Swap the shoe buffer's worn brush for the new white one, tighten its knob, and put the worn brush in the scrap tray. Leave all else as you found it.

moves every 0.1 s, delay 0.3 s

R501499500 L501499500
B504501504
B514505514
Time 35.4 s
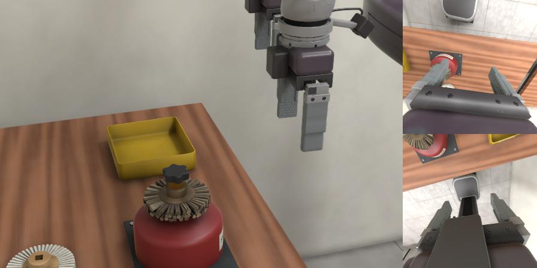C528 R531589504500600500482500598094e563473521 L534592434500600500518500402094e571476440

R500500500 B527509527
B539514539
B548517548
B553520553
B555520555
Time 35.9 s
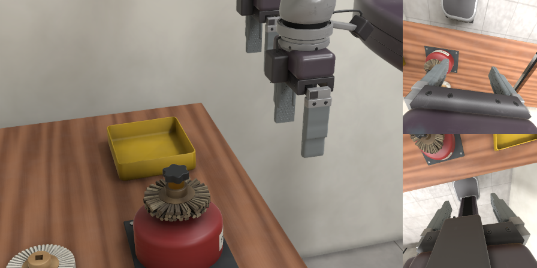C528 R525589496499600499477501597094e556473515 L532591426500600499523500403094e568476435

B553520553
B546517547
B537514538
B526509527
B513504513
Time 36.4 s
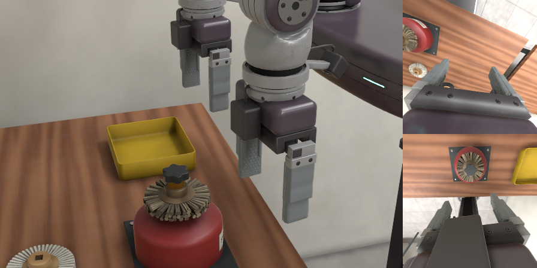C528 R499590458500600500458500591094e528473486 L520592392501600500542500409094e555476409

L502498505
hold
hold
hold
hold
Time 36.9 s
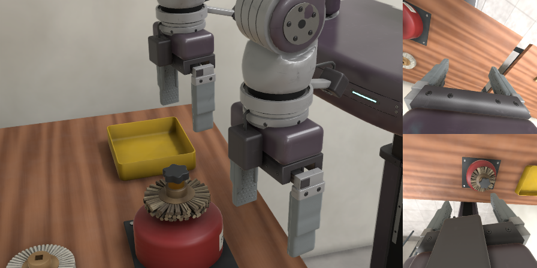C528 R494589446500600500452500588094e519472473 L519592381500600500548500412094e552476398

hold
hold
hold
R496502517500500500476 L496503516500510500476
R489507531 L489507529500521500500
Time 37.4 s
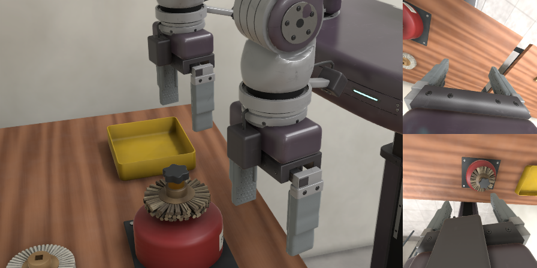C528 R494590446500600500452500588094e518473472 L518592381501600500548500412094e552476398

R484510542 L484510539500533500500
R481511548 L482512545500543500500
R481511551 L481512548500547500500
R482510550 L482512548501547501500
R483511551 L483513549502548501500
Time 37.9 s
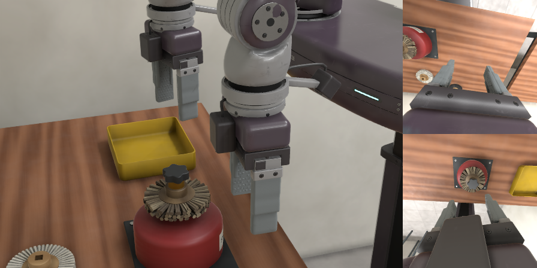C528 R489593460500600499452501588070e514473477 L514596394501600500512500401070e547478403

R482511550 L482512548501548500500
R481511551 L482512548501548500500
R482511550 L482513547501547501500
R483511547 L482513547501547501500
R485509542 L482512548501548501500
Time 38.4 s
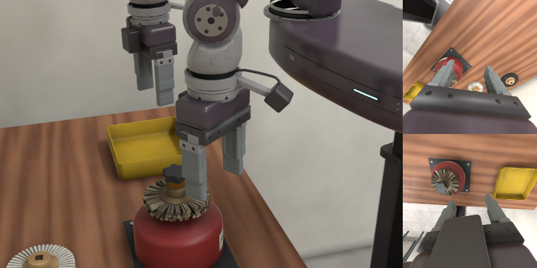C528 R478599487500600499452501588070e503477491 L503603420501600499430500429070e538484417

R488507533 L483512547502547501500
R492505524 L483512545502548500500
R496502513 L485510539501548500500
L488508532501546501500
L492506524501538501500
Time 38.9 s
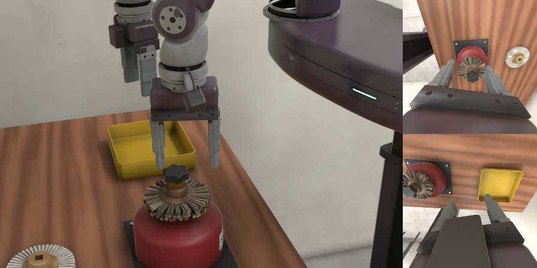C528 R470605509500600499452501588070e495482505 L493610446501600500400501509070e530494433

R502498499500500500500 L495503515501526501500
L498501508501514501500
R501499500 L500500502501505501500
L501499500500501501500
hold
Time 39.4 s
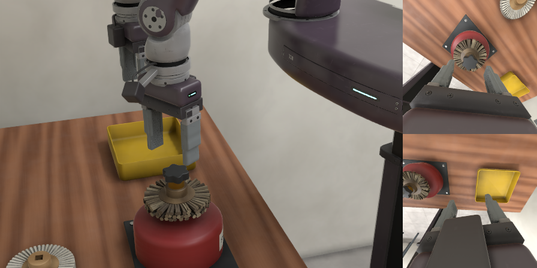C528 R469605511500600500452500588070e494483507 L488614459501600499426501568070e527502443

hold
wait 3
R502498499 L502499499
hold
L502498499
hold
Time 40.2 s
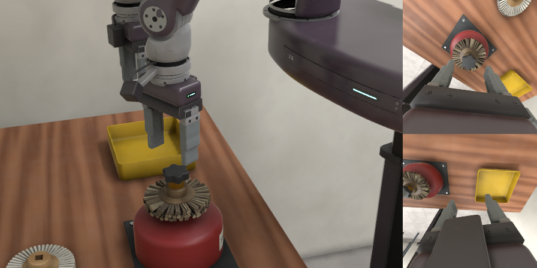C528 R469605511500600500452500588070e494483507 L488614460500600500430500571070e527502443

hold
L502510500500500500490
L503520500
L503523501
L503521501501500501500
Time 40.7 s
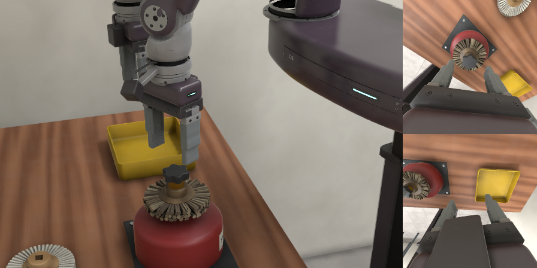C528 R469605511500600500452500588070e495483507 L488614459500600500430500571070e528502443

L503516500
L502511500
L502506500
hold
hold
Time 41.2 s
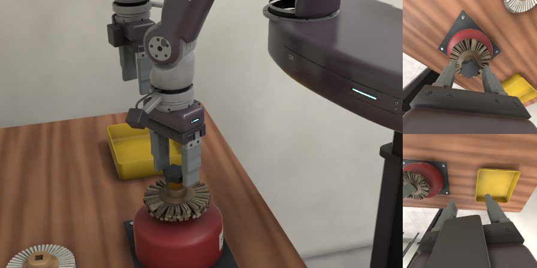C528 R469605511500600500452500588070e495483507 L489625460500600500430500571060e525510445

L501498500500500500460
L501498500500500500460
L502499499500500500460
L502499499500500500490
L502499499500500500490
L502499499500500500490
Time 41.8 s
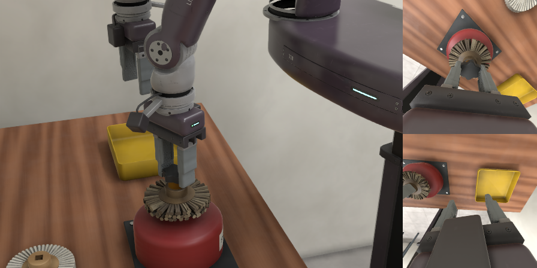C528 R469605511500600500452500588070e495483507 L489627460500600500430500571040e524511445

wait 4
L502499499500492500500
L502499499500481500500
L502499499500467500500
L502499499500454500500
L502499499500449500500
L502499499500448500500
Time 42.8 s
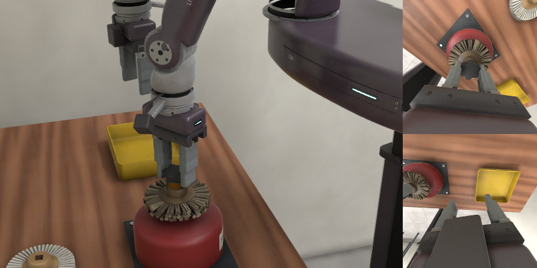C528 R469605511500600500452500588070e495483507 L489627460500600500421500561040e524511445

L503499499500448500500
L503499499501447500500
L503499499501447500500
L503499499501447500500
L503499499501447500500
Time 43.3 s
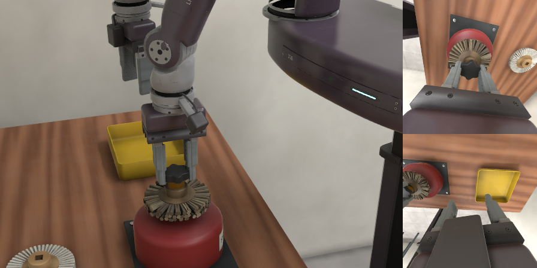C528 R469605511500600500452500588070e495483507 L488627460500600500407499464040e524511445

L504499499501447500500
L504499499501447500500
L504499500501448500500
L504499500501447500500
L504499500501447500500
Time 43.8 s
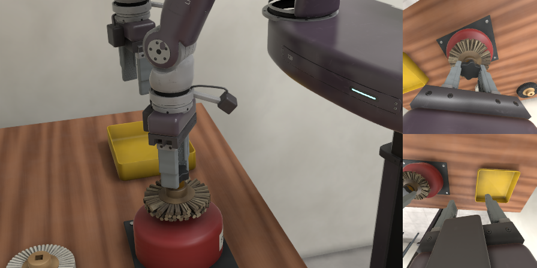C528 R469605511500600500452500588070e495483507 L488627460500600499469499405040e524511445

L504499500501447501500
L504499500501448501500
L503499501501448501500
L503499501501447501500
L503499501501447501500
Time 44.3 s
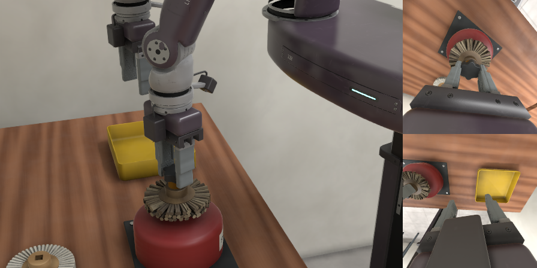C528 R469605511500600500452500588070e495483507 L488627460500600499570499429040e524511445

L503499501501448501500
L503499501501447501500
L502499501500451501500
L502499501500469501500
L502499501500489501500
